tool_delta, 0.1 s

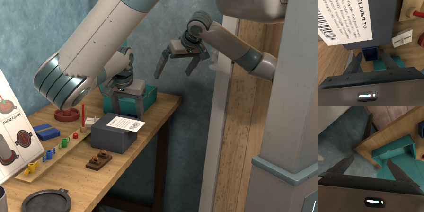R 81 425 1392, -26 83 50, -89 0 -46, 128. L -67 535 1199, 13 92 38, -95 0 32, 71. Base. Camera 575, 2 37 93, 100 -6 0

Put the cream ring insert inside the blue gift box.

R500500500 L490516444499505495485 B500500500
